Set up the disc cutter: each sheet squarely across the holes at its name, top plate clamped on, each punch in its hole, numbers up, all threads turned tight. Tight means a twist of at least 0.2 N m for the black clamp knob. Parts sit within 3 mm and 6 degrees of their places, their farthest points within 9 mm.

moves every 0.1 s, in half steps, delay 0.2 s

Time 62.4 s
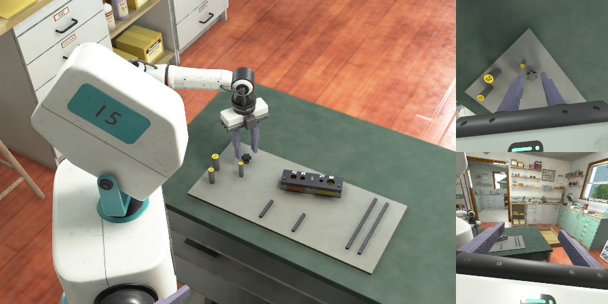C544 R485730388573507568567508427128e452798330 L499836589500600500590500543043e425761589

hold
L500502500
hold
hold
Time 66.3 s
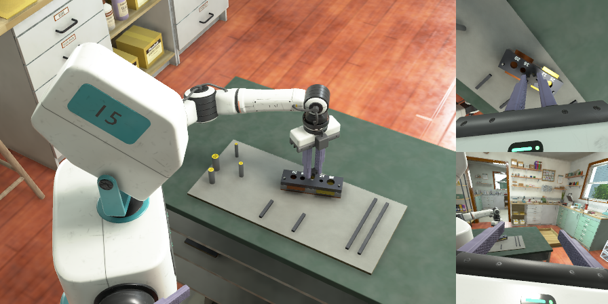C544 R485730388573507568567508427128e452798330 L545830561500600500590500543024e471770571

L500506500
hold
hold
L500506500500544500500
L500506500500588500500
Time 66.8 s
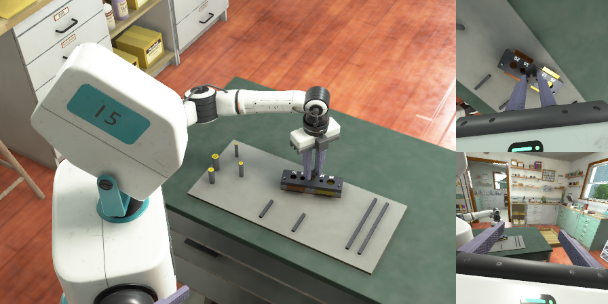C544 R485730388573507568567508427128e452798330 L546831561500600500590500543024e472771571

L500506500500602500500
L500506500500602500500
L500506500500604500500
L500506500500604500500
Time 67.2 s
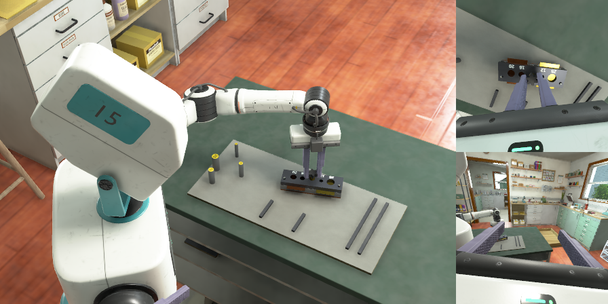C544 R485730388573507568567508427128e452798330 L545831561500600501600500493024e471770571

L500506500500604500500
L500506500500604500500
L500506500500606500500
L500506500500606500500
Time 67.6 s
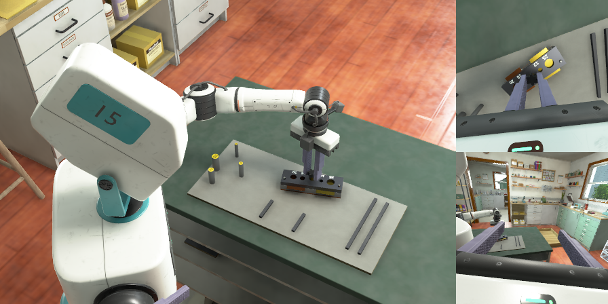C544 R485730388573507568567508427128e452798330 L545831561500600500559500419024e471768572

L500506500500604500500
L500506500500604500500
L500506500500604500500
L501506498500604500500
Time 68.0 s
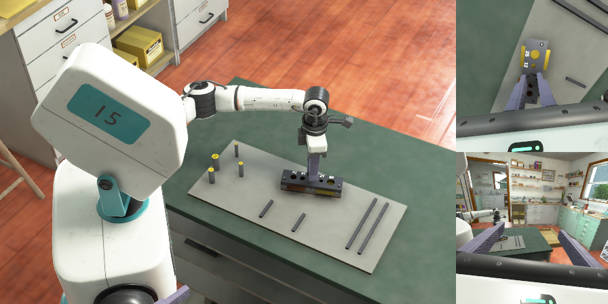C544 R485730388573507568567508427128e452798330 L545831561500600500484500401024e471767572

L501506498500604500500
L501506498500604500500
L501506498500604500500
L500506500500604500500
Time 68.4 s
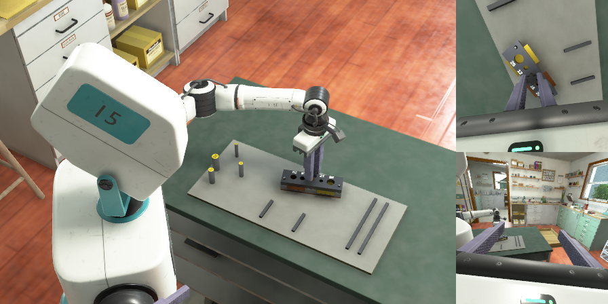C544 R485730388573507568567508427128e452798330 L545831561500600500419500441024e471766572

L500506500500604500500
L501506498500604500500
L501506498500604500500
L501506498500600500500
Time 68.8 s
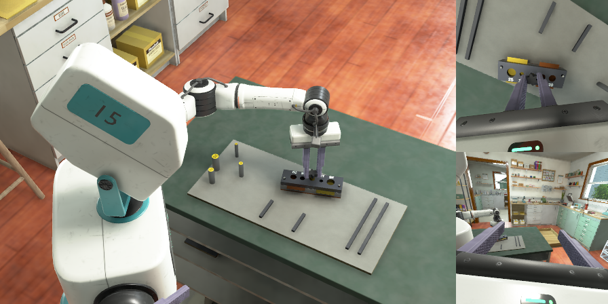C544 R485730388573507568567508427128e452798330 L545831561500600500401500515024e471765572

L500506500500576500500
L500506500500550500500
L500506500500538500500
L500506500500536500500
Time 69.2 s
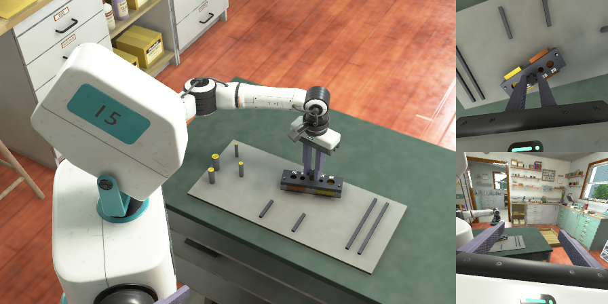C544 R485730388573507568567508427128e452798330 L546831561500600500429500571024e472764572

L500506500500534500500
L500506500500540500500
L500508500500564500500
L500508500500582500515
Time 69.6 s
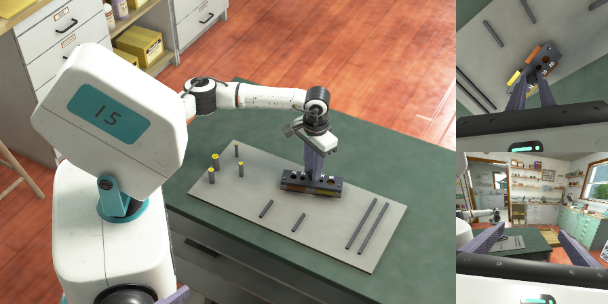C544 R485730388573507568567508427128e452798330 L546831561500600500447500585024e472764572

L500508500500558500500
L500508500500522500500
hold
L500504500
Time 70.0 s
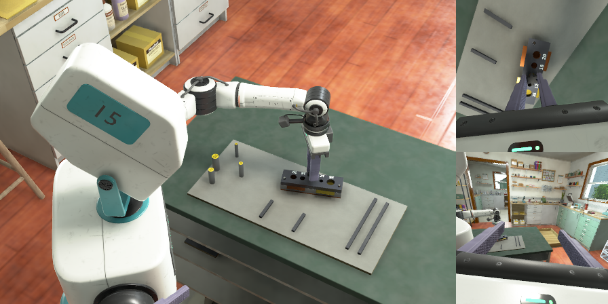C544 R485730388573507568567508427128e452798330 L546831561500600500492500600025e472764572

hold
hold
hold
L500496500500484500500
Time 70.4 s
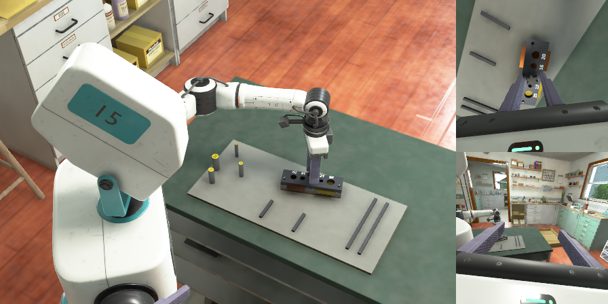C544 R485730388573507568567508427128e452798330 L545832561499600500493500600039e471764572

L500492500500464500500
L500494500500436500500
L500500500500410500500
L500502500500400500500
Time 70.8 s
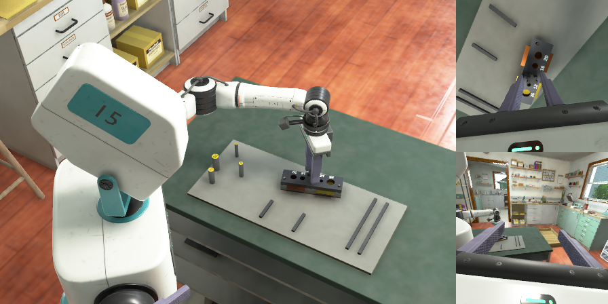C544 R485730388573507568567508427128e452798330 L545831561500600500466500594039e471764572

L500500500500398500500
L500500500500398500500
L500500500500396500500
L500502500500396500500
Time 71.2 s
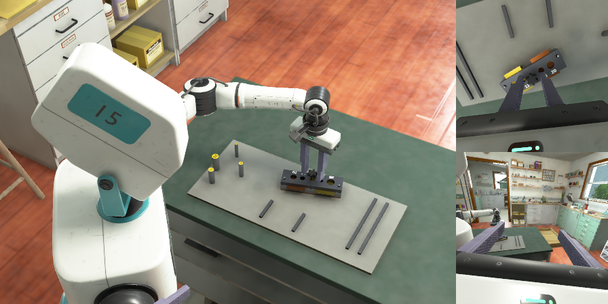C544 R485730388573507568567508427128e452798330 L546831561500600500410500544039e471765572

L500500500500398500500
L500500500498398499500
L500500500498396499500
L500500500500396500500
